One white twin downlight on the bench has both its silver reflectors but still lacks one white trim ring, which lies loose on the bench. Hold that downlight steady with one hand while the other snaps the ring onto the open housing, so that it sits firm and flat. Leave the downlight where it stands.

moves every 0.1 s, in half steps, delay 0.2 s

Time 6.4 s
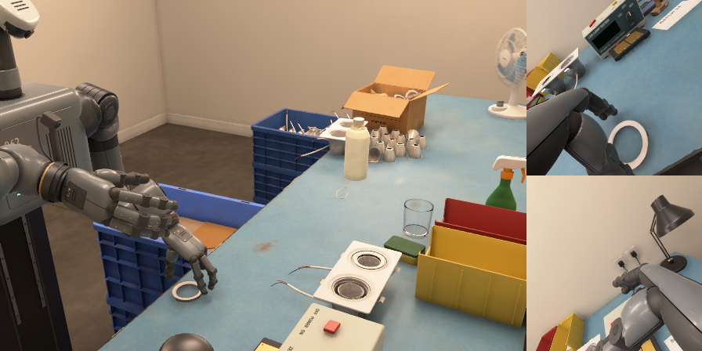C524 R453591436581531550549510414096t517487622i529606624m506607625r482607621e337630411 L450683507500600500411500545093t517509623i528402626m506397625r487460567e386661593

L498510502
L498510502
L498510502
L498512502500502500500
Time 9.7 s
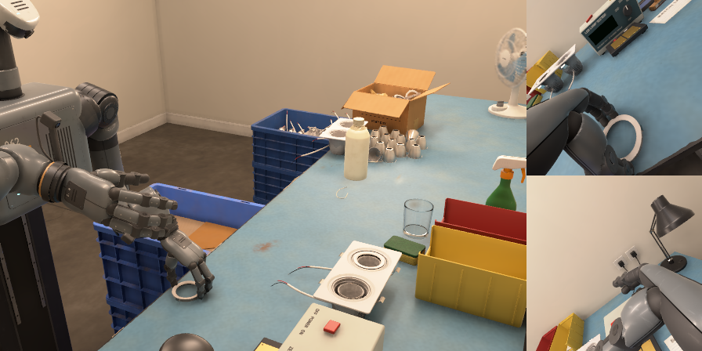C524 R453591437581531550549510414096t517487622i529606624m506607625r482607621e337630411 L450687508500600500411500545065t516494623i527412625m506414625r487459561e385660595

Ri500499500m500450458r505439458 Lr500499498
Rm500473462r503460449
Rr500486463
Rm500498493r500498488 Lr500499499
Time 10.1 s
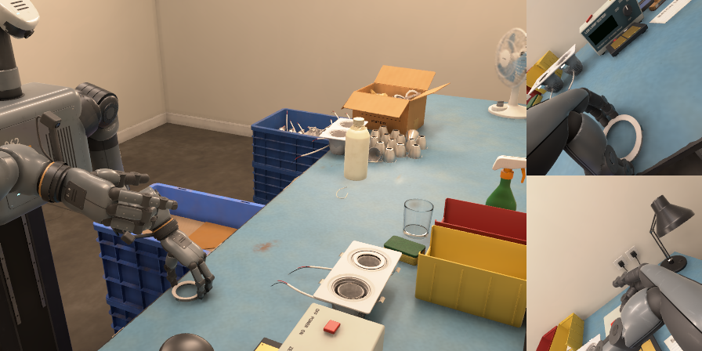C524 R453591437581531550549510414073t517487622i529605624m506547591r487545593e337630411 L450687508500600500411500545065t516494623i527412625m506414625r487459558e385660595

Rm500500495r500500495
R502502502502500500500t500503501i499492502m500500496 L502502500
R510512508508504502500t500508502i499487502 L508484498
R520526516516508502500t500512502i499485501r500500499 L516460496
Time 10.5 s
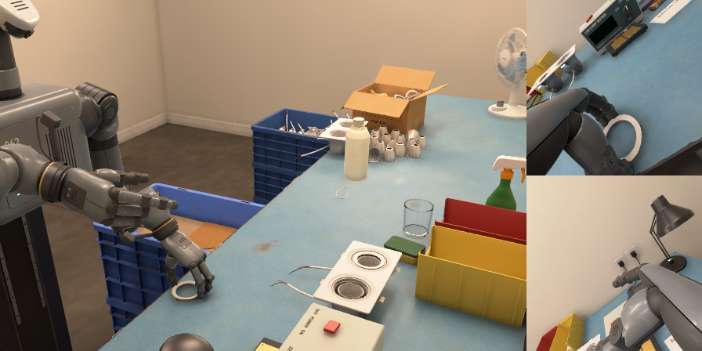C524 R453591437581531550549510414071t517487622i529605624m506544578r487540570e337630411 L450687508500600500411500545065t516494623i527412625m506414625r487458557e385660595

R532538523524510502500t500511501i499489500 L526436494
R539546529530512503500t500511500i499491500 L534424491500502500500
R541550531534514505500t500509500i500496500 L544424487
R541550533534516503500t500508500i500497500 L554432483
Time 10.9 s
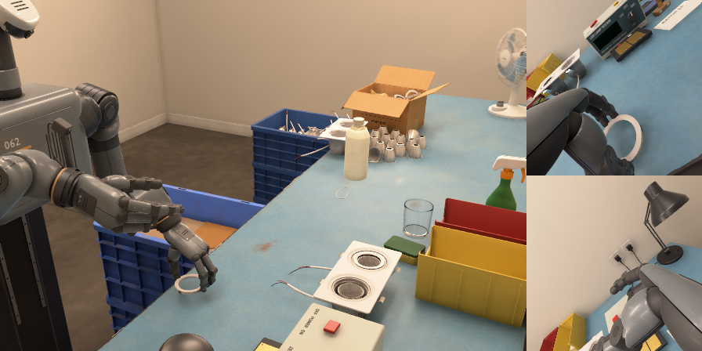C524 R457596440583526549545520413051t517499624i527588625m506544575r487540567e341634413 L453680507500600500411500545065t517494623i527412625m506414625r486458557e389662591

R539550533534516503500t500502500i500496500m500500499r500500499e539540543 L566442481
R539550531532514505500t500499500i500499500r500500499e539538545 L574454479500502500500
R541550531532514505500t500501500r500499500 L580468477
R541548533532514503500r500500501 L584478477
